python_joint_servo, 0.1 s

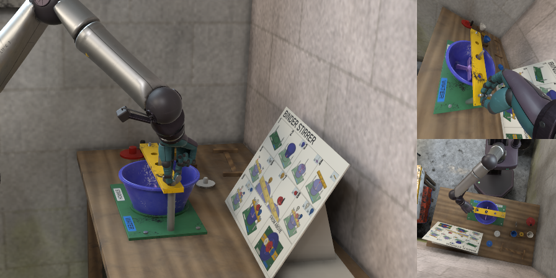R joints 17 42 -31 86 60 74 -121, 519 -209 142, 0 0 -100, 61 79 0, 9, tips 14 35 123, 23 56 124, 6 60 124, -10 40 61, -21 40 55. Torso joints 656. Base. Camera -10 -1604 746, 39 87 -32, 92 -39 4
arm.servo_j([0.294, 0.727, -0.536, 1.504, 1.054, 1.289, -2.112])
arm.gripper.move(0.009)
arm.move_thumb(0.014, 0.035, 0.123)
arm.move_index(0.023, 0.056, 0.124)
arm.move_middle(0.006, 0.060, 0.124)
arm.move_ring(-0.010, 0.040, 0.061)
arm.move_little(-0.021, 0.040, 0.055)
torso.move(0.656)
base.move(0.000, 0.000, 0.000)

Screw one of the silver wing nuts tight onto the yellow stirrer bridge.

arm.servo_j([0.188, 0.627, -0.605, 1.705, 1.211, 0.991, -1.865])
arm.gripper.move(0.000)
arm.move_thumb(0.016, 0.038, 0.122)
arm.move_index(0.023, 0.058, 0.125)
arm.move_middle(0.006, 0.058, 0.123)
arm.move_ring(-0.010, 0.041, 0.058)
arm.move_little(-0.021, 0.040, 0.053)
